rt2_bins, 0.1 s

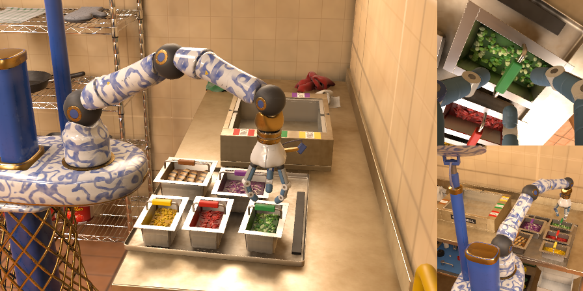R 621 -236 137, 0 0 -100, -8 -100 0, 49, tips 0 -33 147, 28 16 146, -28 16 147. Base. Camera 669 -1496 814, -12 91 -40, 99 13 -1

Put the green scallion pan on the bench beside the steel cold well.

0 126 126 121 128 128 126 174 128 131 128 125 126 128 131 126 128 128 128 128
